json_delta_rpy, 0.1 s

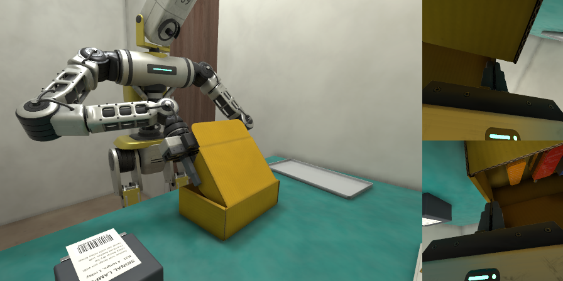R 485 -84 914, 64 9 -76, -11 99 3, 3. L 449 139 916, 98 16 -8, -16 99 -3, 3. Base. Camera 906 -374 1129, -77 60 -22, 61 79 3

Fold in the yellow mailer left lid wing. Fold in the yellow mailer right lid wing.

{"right": {"rotation": {"roll": -0.2, "pitch": -0.3, "yaw": 0.2}, "grip": 0.22}, "left": {"grip": 0.04}}
